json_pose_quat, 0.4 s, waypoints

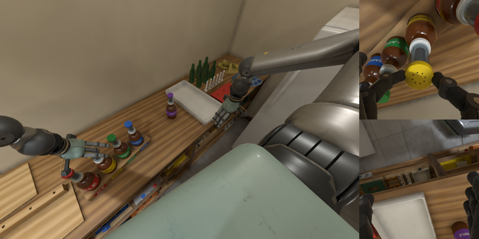R 360 -503 1097, 0 -1 -100, 0 100 -1, 126, tips 0 -75 145, 23 74 147, 0 74 147, -23 74 147. L 529 196 1111, 23 -12 -97, 41 91 -1, 34, tips 0 26 143, 23 -78 145, 0 -25 146, -23 -80 145. Base. Camera 118 -41 1657, 52 -32 -79, -52 -85 0
{"right": {"position": [0.360, -0.503, 1.097], "rotation": [0.001, 0.000, -1.000, 0.005], "gripper": 0.126, "thumb": [0.000, -0.075, 0.145], "index": [0.023, 0.074, 0.147], "middle": [0.000, 0.074, 0.147], "ring": [-0.023, 0.074, 0.147]}, "left": {"position": [0.529, 0.196, 1.111], "rotation": [0.127, 0.206, 0.970, -0.033], "gripper": 0.034, "thumb": [0.000, 0.026, 0.143], "index": [0.023, -0.078, 0.145], "middle": [0.000, -0.025, 0.146], "ring": [-0.023, -0.080, 0.145]}, "base": [0.000, 0.000, 0.000]}

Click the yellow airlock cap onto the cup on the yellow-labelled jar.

{"left": {"position": [0.532, 0.196, 1.106], "rotation": [0.051, 0.209, 0.977, -0.017], "gripper": 0.019, "thumb": [0.000, -0.016, 0.119], "middle": [0.000, 0.033, 0.101]}}
